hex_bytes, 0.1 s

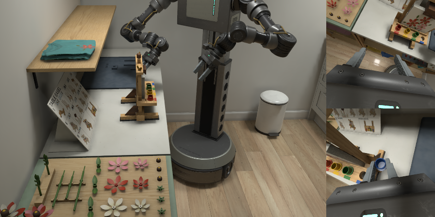R -132 775 1767, -62 66 -42, -53 5 85, 28. L 184 660 1460, -61 78 -13, -22 -1 98, 82. Base. Camera 1734, 0 51 86, 100 -1 0

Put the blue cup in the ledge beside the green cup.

7E36EF7F581179E7A7C86800800800800800800412800800800
